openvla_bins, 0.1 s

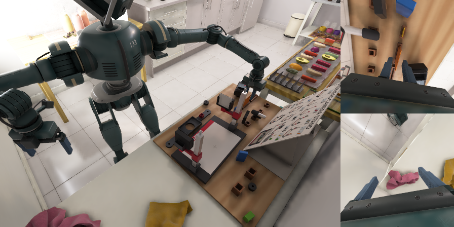R -393 123 617, 0 71 71, 100 -4 4, 110. L 447 -99 1070, 1 70 71, -68 -51 52, 27. Base. Camera 1544, 0 -70 -71

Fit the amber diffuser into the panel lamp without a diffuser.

128 128 128 128 128 128 255 128 131 130 128 128 128 63 128 128 128
